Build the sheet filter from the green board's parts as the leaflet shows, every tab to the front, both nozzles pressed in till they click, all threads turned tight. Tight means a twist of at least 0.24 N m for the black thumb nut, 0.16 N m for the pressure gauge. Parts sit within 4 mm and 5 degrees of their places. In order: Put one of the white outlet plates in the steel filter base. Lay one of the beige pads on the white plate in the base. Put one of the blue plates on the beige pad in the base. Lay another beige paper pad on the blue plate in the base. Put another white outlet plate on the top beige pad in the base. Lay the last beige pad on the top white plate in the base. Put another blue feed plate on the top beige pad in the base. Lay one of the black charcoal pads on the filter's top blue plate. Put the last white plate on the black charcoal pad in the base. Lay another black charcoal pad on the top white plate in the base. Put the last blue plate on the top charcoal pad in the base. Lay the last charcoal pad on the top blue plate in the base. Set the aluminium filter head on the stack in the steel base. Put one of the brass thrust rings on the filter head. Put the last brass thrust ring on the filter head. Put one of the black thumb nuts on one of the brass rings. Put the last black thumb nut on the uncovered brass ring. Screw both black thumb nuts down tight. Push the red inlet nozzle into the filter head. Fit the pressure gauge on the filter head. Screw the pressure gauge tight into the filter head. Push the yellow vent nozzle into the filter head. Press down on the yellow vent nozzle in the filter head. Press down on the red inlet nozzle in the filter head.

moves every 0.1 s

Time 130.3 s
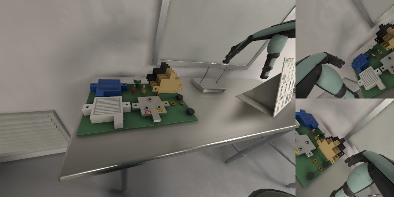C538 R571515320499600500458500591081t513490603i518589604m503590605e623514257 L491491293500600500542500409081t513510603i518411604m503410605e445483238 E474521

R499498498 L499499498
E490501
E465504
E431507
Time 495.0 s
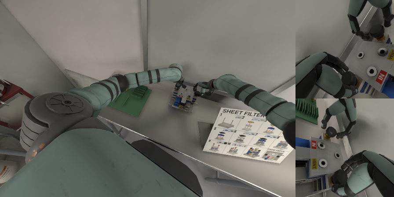C552 R585627358502600499460501592037t513515604i518565605m503564605e601563268 L553627371501600500440500420038t513486604i518435606m503435605e466586337 E533554

R500499498501469502500i500495500 L500498499500468501500i500507500m500505500
R498499497501481501500t500504500i500495500m500496500 L500498499500481501500t500495500i500507500m500505500
Rt500504500i500499500m500496500 L499499499t500496500i500507500m500501500
Rt500502500i500498500m500499500 Lt500501500i500503499
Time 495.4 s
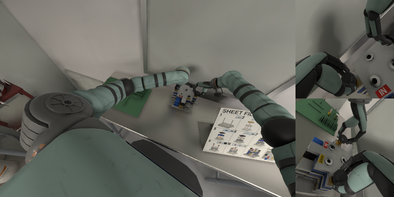C552 R585628358500600500435500576029t513519605i518561606m504559605e594567271 L554627371501600500468500405028t513481605i518442606m503440606e472589333 E533554

Rt501509498i499494498m500498499 Lt500494499i499506498m500502499
R499498498500502499500t501515496i499489497m500496498 L499499498500501500500t501487497i499510497m500505498
R500498498500511499500t501517495i499488497m500495498 L499499498500511500500t501482495i499513496m500507498
R500498497500523500500t501517495i500488497m500494498 L498499498500524500500t501484495
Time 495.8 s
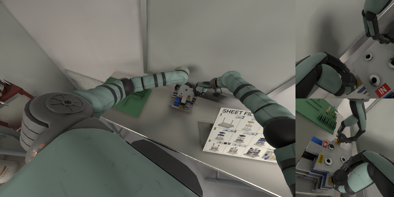C552 R585628358501600500440500580026t513521604i518560605m503559605e596567270 L554627371500600500461500408025t513479604i518442606m503440605e471588334 E533554

R500498497500533500500m500494499 L498499498500534501500t501484495i500514496m501507498
R499498498500539500500 L498498499500540501500
R499498498501542500500i499487497 L498498499500543500500t500484496i499514496
R500498498501542500500 L498499499499544499500
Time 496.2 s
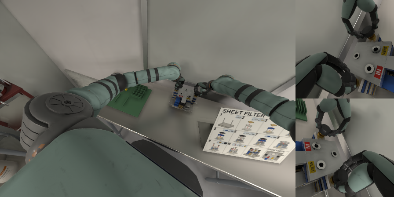C552 R585628358500600499484501599025t512521604i519560605m503559605e603557268 L554628371499600501422500437025t514479604i519443605m504440605e463584338 E533554

R500498498500543500500 L498499499499545500500
R500498499500546499500 L498498500500547500500
R501498499500544499500 L499498500500546499500
R501498498501537499500 L500498500500539499500
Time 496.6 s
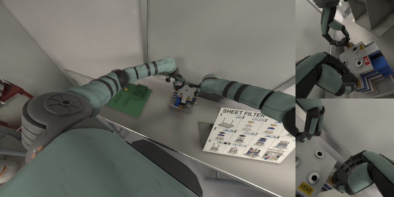C552 R585628358499600500555501584025t513521604i519560605m503559605e596554274 L553628371500600500400500510025t515479604i518443605m504441605e467580340 E533554

R501498498500527499500t501510498i499492499m500496499e478501512 L500498500500529500500t499490497i500508498m500503499
R501498498500514499500t500502500i500499500m500499500 L500498500500515500500t499498500i500501500m500501500
R501498498500500499500t499499500i500501500m500501500 L501498499500500500500t499500500i500499500m500499500
R500498498500485500500t500499500i500502500m500502500 L501498499500484500500t499501500i500499500m500498500
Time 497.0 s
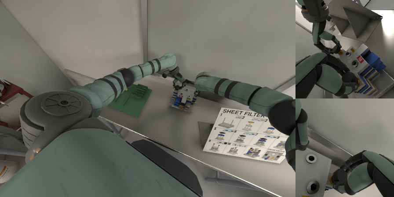C552 R585628358500600500572500569028t513519605i519561606m503559605e591554277 L553628371500600500406500533027t515481605i518442606m504441605e473579339 E533554

R500499498499471500500t499499500i500502500m500503500 L501498499500470500500t499501500i500498500m500497500
R500499497499460500500t500498500i500502500m500503500 L500499498500459500500t499502500i500497500m500497500
R500498497500455501500t499495500i500504500m500505500 L500499498500454500500t499505500i499493500m500495500
R500498497500455501500t500495500i499502500m500503500 L501498497500454499500i499494499m500497500
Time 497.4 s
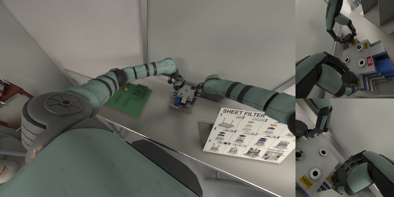C552 R585628358501600499527501596034t513517605i519564606m503563605e600554271 L553628371499600500403499477033t514483605i518438606m504437605e463580340 E533554

R500498498500456501500 L502498497500456499500t499503500i500497500
R500498499501457501500 L501498499500457500500
R501497499501457502500t500502500i500498500m500499500 L500499500500456500500t499497500m500501500
R501498498501461502500t500506500i500494500m500495500 L500499500501460500500t499494500i500506500m500505500
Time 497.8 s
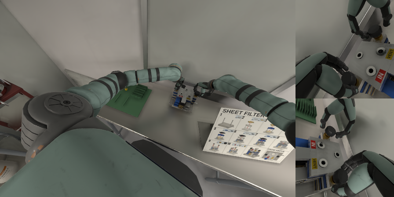C552 R585627358501600499463501593038t513514605i518564606m503565605e602563268 L554628371500600499438500421038t513486605i518435606m504435605e465583339 E533554

R500499498501467501500i500494500 L500498499501466500500
R499499498501479500500t500505500i500493500m500495500 L500498499501478501500t500495500i500506500m500505500
R498499498500492500500t500505500i500498500m500499500 L499499499500491501500t500495500i500506500m500502500
Ri500499499 Lt500500499i500506500m500499500
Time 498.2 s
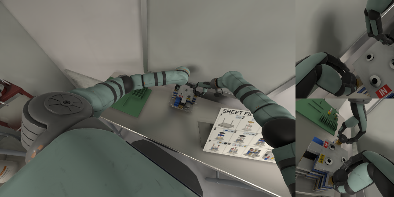C552 R585628358500600500435500576028t513519605i518561606m503560606e594568271 L554627371501600500468500405028t513481605i518441606m504440605e471586335 E533554

R499498497500501499500t500505499i500494498m500498499 L499499498500501501500t500498500i500502500m500501500
R500498497500510499500t501511497i500489497m501495498 L499499498500510501500t501491498i500506498m500504499
R499498498500521500500t502517495i499485497m501493498 L499499498500521500500t501484496i499511496m500506498
R499498498501531500500 L499498498500531500500t501481495i499513496m500506498
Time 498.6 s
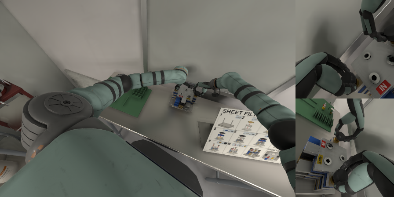C552 R585628358500600499447501585026t512521604i518560605m504560605e599566268 L554628371500600500453500412026t513480605i518442605m504440605e469585337 E533554

R499498498501538499500 L498498498500539500500
R500498498500541500500 L498498498500543500500
R500498498500542500500t503516495 L498498499500544500500
R500498498501542499500 L498498500500544500500i500513496m500506498
